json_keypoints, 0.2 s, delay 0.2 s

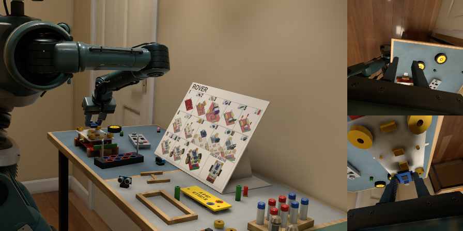R 320 156 97, 0 62 -79, -100 0 0, 37. L 282 420 216, 1 0 -100, 100 -9 1, 31. Base. Camera -215 -1394 471, 48 85 -20, 87 -48 5
{"right": {"points": [320.8, 81.4, 191.0, 348.7, 155.6, 96.6, 292.0, 155.4, 96.7]}, "left": {"points": [280.3, 420.8, 336.2, 307.0, 418.0, 216.5, 256.1, 422.5, 215.9]}, "base": [0.0, 0.0, 0.000]}

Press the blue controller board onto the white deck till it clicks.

{"right": {"points": [319.1, 79.5, 185.6, 327.8, 153.8, 91.2, 306.6, 153.3, 91.2]}, "left": {"points": [280.2, 420.7, 336.2, 307.0, 417.9, 216.5, 256.0, 422.4, 216.0]}, "base": [0.1, -0.1, 0.000]}
